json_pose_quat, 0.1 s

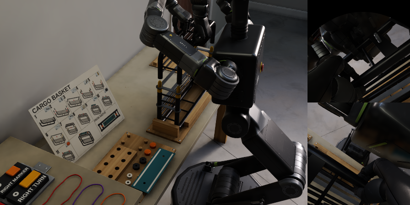R 220 -80 396, 54 -11 -84, -83 12 -55, 0, tips 15 44 123, 22 55 125, 6 48 121, -10 43 56, -22 42 51. L 292 -122 394, -4 -1 -100, 99 -16 -4, 0, tips 16 -38 123, 17 -53 125, 6 -45 63, -10 -43 56, -22 -42 51. Base. Camera -117 1383 1180, 27 -75 -60, -94 -34 0
{"right": {"position": [0.220, -0.080, 0.396], "rotation": [0.175, -0.624, 0.727, -0.228], "gripper": 0.000, "thumb": [0.015, 0.044, 0.123], "index": [0.022, 0.055, 0.125], "middle": [0.006, 0.048, 0.121], "ring": [-0.010, 0.043, 0.056], "little": [-0.022, 0.042, 0.051]}, "left": {"position": [0.292, -0.122, 0.394], "rotation": [0.007, -0.761, -0.649, 0.019], "gripper": 0.000, "thumb": [0.016, -0.038, 0.123], "index": [0.017, -0.053, 0.125], "middle": [0.006, -0.045, 0.063], "ring": [-0.010, -0.043, 0.056], "little": [-0.022, -0.042, 0.051]}, "base": [0.000, 0.000, 0.000]}

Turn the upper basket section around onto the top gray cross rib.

{"right": {"position": [0.218, -0.080, 0.389], "rotation": [0.178, -0.622, 0.727, -0.229], "thumb": [0.013, 0.076, 0.105], "index": [0.019, 0.034, 0.115], "middle": [0.004, 0.035, 0.113], "ring": [-0.010, 0.043, 0.055], "little": [-0.021, 0.042, 0.051]}, "left": {"position": [0.292, -0.123, 0.387], "rotation": [0.001, -0.763, -0.646, 0.013], "gripper": 0.001, "thumb": [0.020, -0.075, 0.102], "index": [0.025, -0.016, 0.103], "ring": [-0.011, -0.042, 0.056], "little": [-0.021, -0.041, 0.052]}}
